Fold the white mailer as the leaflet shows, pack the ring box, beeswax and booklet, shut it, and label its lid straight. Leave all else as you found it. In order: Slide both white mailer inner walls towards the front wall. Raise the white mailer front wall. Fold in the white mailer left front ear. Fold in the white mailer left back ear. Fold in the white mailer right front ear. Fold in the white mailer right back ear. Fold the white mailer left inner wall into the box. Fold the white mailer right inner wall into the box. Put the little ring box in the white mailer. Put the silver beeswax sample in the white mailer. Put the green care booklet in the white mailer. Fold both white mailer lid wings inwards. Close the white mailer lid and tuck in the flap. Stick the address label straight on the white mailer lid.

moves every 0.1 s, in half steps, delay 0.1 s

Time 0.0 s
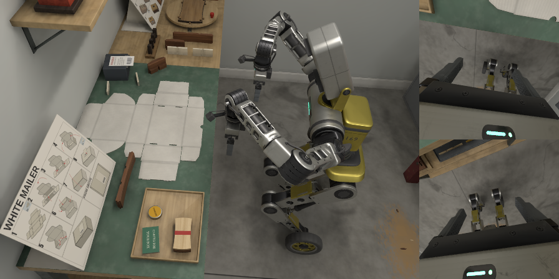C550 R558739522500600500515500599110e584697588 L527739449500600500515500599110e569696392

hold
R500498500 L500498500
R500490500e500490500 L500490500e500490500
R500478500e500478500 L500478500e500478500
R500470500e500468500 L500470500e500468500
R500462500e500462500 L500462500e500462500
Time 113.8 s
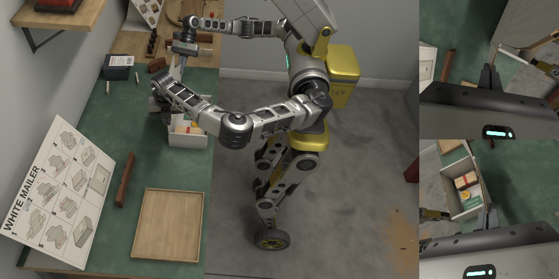C550 R475728533477571433406500533002e550710598 L468722456498599513599500516002e522666399

R515500489500536500500 L514500507500462500500e507488492
R513500489500538500500 L514500507500462500500e506490494
R513500489500538500500 L515500509500462500500e504488498
R513500489500536500500 L515500509500462500500
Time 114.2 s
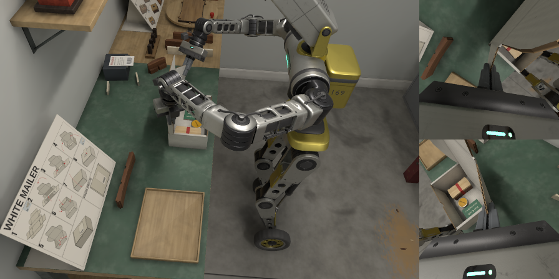C550 R478728531459571442419500558002e557711602 L471722457494599512590500543002e523664397

R513502487500536500500 L515500509502462500500
R511502485500536502500 L513502509502462502500
R509504483500536502500 L513502511502464504500
R509504483500536502500 L513502511502464504500
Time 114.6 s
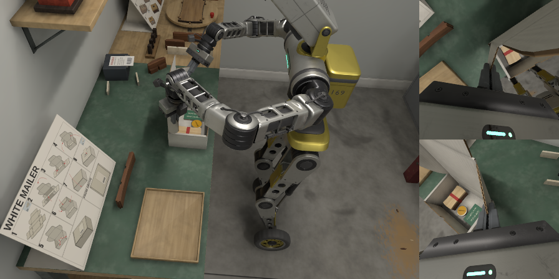C550 R481728529444570456438499578002e559713602 L474722459489599510575501566002e524662396

R511504483500536504500 L513502513502464504500
R511504483498536504500 L513502513502464504500
R509506483498534504500 L513502513504464506500
R507506484498534506500 L513504513504464506500e500488504
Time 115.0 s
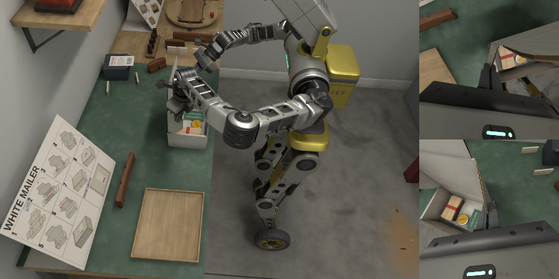C550 R483728526431567473462498592002e557719596 L477723461484598508554502584002e524661396

R507506484498536506500 L513504513504464506500
R507506484498536506500 L513504513504464508500
R507508484496534508500 L513504513507464510500
R507508484497534510500 L511506515507464512500
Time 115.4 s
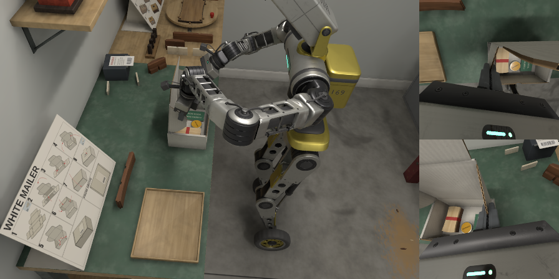C550 R485729523424564489484498599002e554726586 L480723463478597505533502594002e524659397

R507510484495534512500 L511506515507466512500
R507510486495532514500 L513508513507468514500
R511516489497522522500 L518514507507476522500
R516522493500512530500 L522520501506488530500e505502492
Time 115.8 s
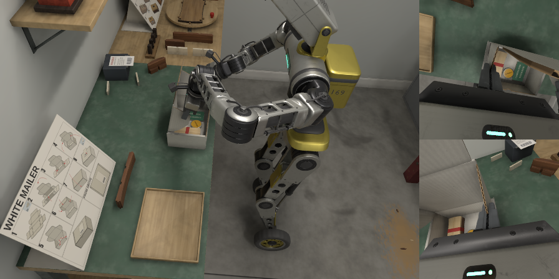C550 R487730519417555510513501599002e552732575 L483725467467594502505500600002e523658399

R518524497502504534500e533514518 L524524499504494534500e504506492
R518526499502502534500e533510522 L524526499504496534500e498516496
R516528499502502534500 L522528499504498534500
R514528499504500532500 L520528499504500532514
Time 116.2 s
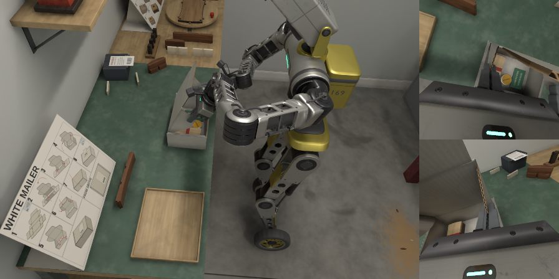C550 R490734518408536515518504598002e559736577 L487729467447585503499496600002e524660397

R508518500503500520500 L514516499503500520500
hold
hold
L502496500500500498504
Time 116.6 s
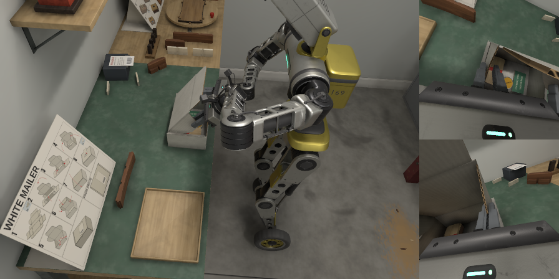C550 R492738518403517516517506598002e564737578 L490733467431573504500494600016e522665398

R502502504504496500500 L522474497498504498500
R502502506506490500500 L540450492496508498503e519462483
R502502506508488498500 L531452482490518497500
R500502506508490498500 L511470477486524495500
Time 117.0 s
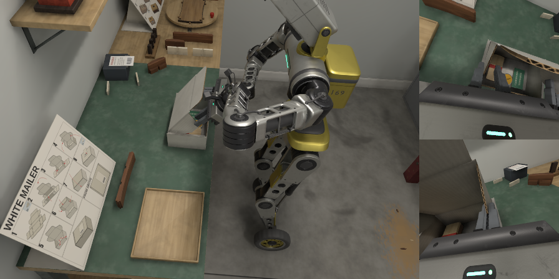C550 R492738518402517513513504599002e564736581 L495728466433574505503495600023e524661396

R500502504 L499488484490518497500
hold
hold
hold
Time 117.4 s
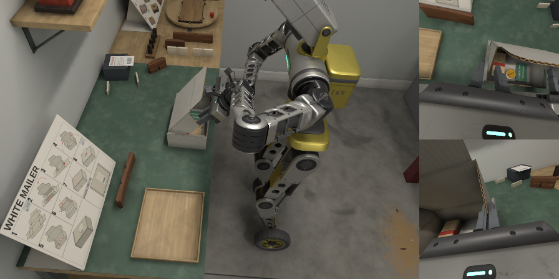C550 R492738519402517509509500600002e564734584 L496724463435575508515502599023e530658390

R500502500500500498500 L497492486492514496503
L496482474484526493506
L496478470482532493500
L496478472482532493503
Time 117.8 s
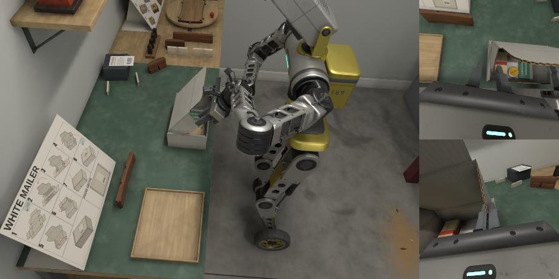C550 R492738519402517508509500600002e564734584 L496722460438578510524507597029e534656386

L493476478482532493500
L489476487482534493504
L488474495482534493500e518476497
L484472499482532493504
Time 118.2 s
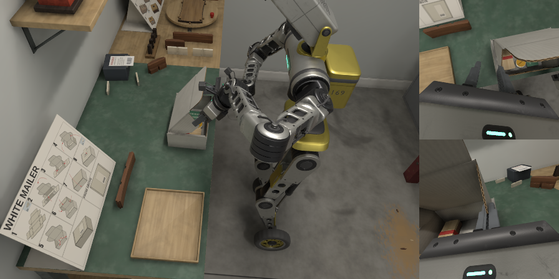C550 R492738519402517509509500600002e564734584 L494717455445582514547518586036e541654380

L482472501482532493500
L482472501482534493504
L484472501480534495500
L484472501480532495505
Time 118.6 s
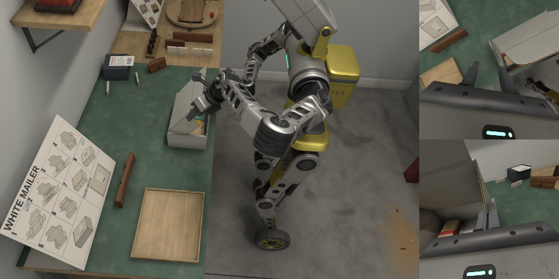C550 R492738519402517508509500600002e564734584 L491711455453587515568525569044e543649381

L484472503482532493500
L484472503482532493503
L487478511482534493500
L487484521482534493500
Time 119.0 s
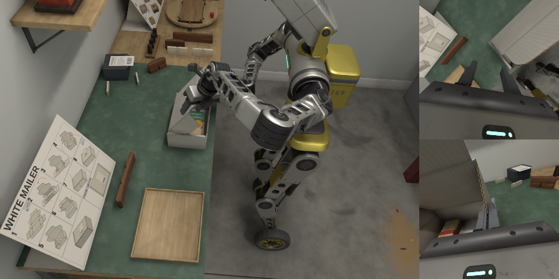C550 R492738519402517508509500600002e564734584 L488706456459590513581529550053e541646385

L490488529482532493500e474478542
L492490533482532493505e473478546
L494492534482532495500e473482546
L492494535482532495503
